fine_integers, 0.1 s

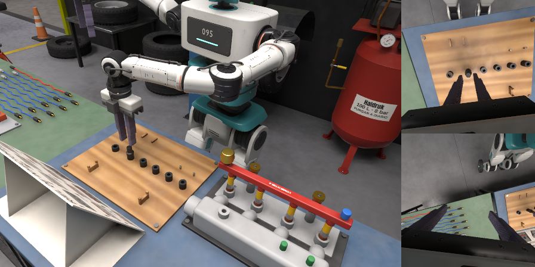R 350 -460 308, 0 0 -100, 26 97 0, 128. L 510 -13 85, 0 0 -100, -13 99 0, 32. Base. Camera 897 636 651, -61 -53 -60, -67 74 4
34957,-45988,30766,4114,31132,62,12800,50965,-1304,8479,2116,-31332,-31,3194,0,0,0

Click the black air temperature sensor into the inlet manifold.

34954,-45993,30765,4113,31131,63,12800,50968,-1305,7779,2114,-31315,-48,3194,-2,2,0
